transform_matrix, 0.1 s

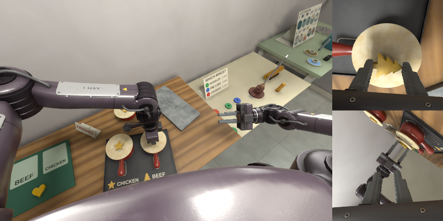R 360 -323 186, 23 96 -16, -74 7 -66, 19. L 373 -12 107, 0 0 -100, 100 -3 0, 46. Base. Camera 124 -19 688, 55 -12 -83, -22 -97 0
right matrix: 0.628 -0.745 0.227 0.360 -0.268 0.066 0.961 -0.323 -0.731 -0.664 -0.158 0.186; gripper: 0.019
left matrix: 0.032 0.999 -0.002 0.373 0.999 -0.032 0.002 -0.012 0.002 -0.002 -1.000 0.107; gripper: 0.046
base: 0.000 0.000 0.000

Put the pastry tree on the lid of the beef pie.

right matrix: 0.628 -0.745 0.226 0.360 -0.269 0.066 0.961 -0.323 -0.731 -0.664 -0.159 0.186
left matrix: 0.029 1.000 -0.003 0.373 1.000 -0.029 0.000 -0.011 0.000 -0.003 -1.000 0.095; gripper: 0.043
